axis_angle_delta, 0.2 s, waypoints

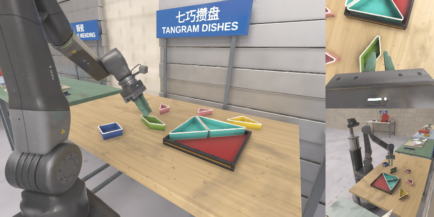R 420 -8 79, 24 -46 -86, -93 -35 -8, 20. Base. Camera -52 -435 320, 76 56 -34, 60 -80 0

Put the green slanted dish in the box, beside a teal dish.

position: 0.1 -0.3 -0.6; rotation: -0.30 -0.17 0.94 0.1
